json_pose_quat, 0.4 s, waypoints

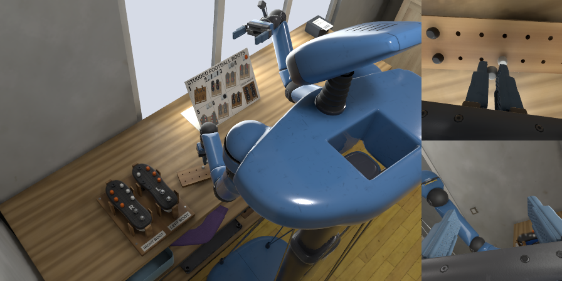R 565 -167 1445, -26 96 13, 93 29 -24, 94. L 493 43 870, 0 0 -100, 35 94 0, 15. Base. Camera -356 683 2388, 49 -38 -79, -57 -82 4
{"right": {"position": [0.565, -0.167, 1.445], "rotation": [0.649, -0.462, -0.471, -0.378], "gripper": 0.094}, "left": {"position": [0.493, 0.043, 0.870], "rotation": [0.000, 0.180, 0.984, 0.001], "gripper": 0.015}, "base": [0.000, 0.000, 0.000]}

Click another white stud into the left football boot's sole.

{"left": {"position": [0.508, 0.182, 0.944], "rotation": [-0.004, 0.027, 1.000, 0.001], "gripper": 0.000}}
